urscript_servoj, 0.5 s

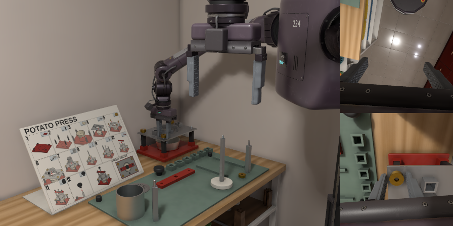R joints 85 71 -121 65 -56 13 -138, 420 -582 121, -1 0 -100, 73 -69 0, 36. L joints 167 51 -143 123 -82 41 -165, 377 277 483, 0 0 -100, -78 62 0, 110. Torso joints 926. Base. Camera 530 888 615, -9 -96 -26, -100 10 -1
servoj([1.4819, 1.2347, -2.1182, 1.1347, -0.9779, 0.2197, -2.4071]) # right
rq_move(171) # right
servoj([2.9144, 0.8911, -2.5022, 2.1469, -1.4250, 0.7195, -2.8801]) # left
rq_move(0) # left
set_torso([0.926])
set_base([0.000, 0.000, 0.0000])

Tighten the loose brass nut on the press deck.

servoj([1.4428, 1.2356, -2.0577, 1.1174, -1.0021, 0.2160, -1.8116]) # right
rq_move(208) # right
servoj([2.9162, 0.8873, -2.5003, 2.1432, -1.4277, 0.7248, -2.8826]) # left
set_torso([0.924])
set_base([0.000, 0.000, 0.0001])
